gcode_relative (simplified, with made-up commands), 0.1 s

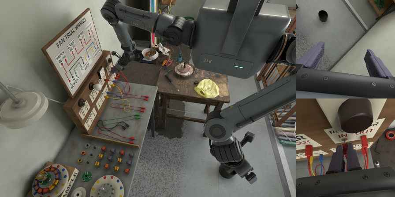R -30 -733 215, 12 -69 -71, -99 -17 0, 12. L 457 153 387, -22 48 -85, 67 71 22, 94. Camera 771 -65 1040, -59 -28 -76, -39 92 -4

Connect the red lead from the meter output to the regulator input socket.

T1 G91 G1 X1.0 Y-5.9 Z0.4 A0.0 B0.0 C0.0 S0.0
